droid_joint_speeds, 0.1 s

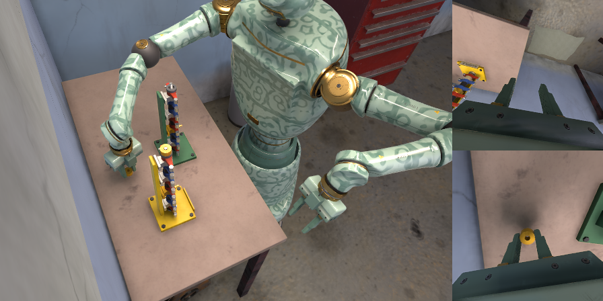R joints 91 16 -92 58 111 -93 -24, 629 -121 48, 1 2 -100, -100 -9 -1, 28. L joints 62 107 -53 136 103 -65 42, 405 400 205, 42 -9 -90, 21 98 0, 48. Torso joints 224. Base. Camera 869 511 1018, -46 -40 -80, -74 67 8

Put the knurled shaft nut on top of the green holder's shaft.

[0.42, 0.25, 0.02, 0.69, 0.42, -0.44, 0.14, 1.00, 0.00, -0.01, 0.01, -0.01, 0.01, -0.02, 0.00, 0.56, -0.003, 0.000, 0.000, 0.00]
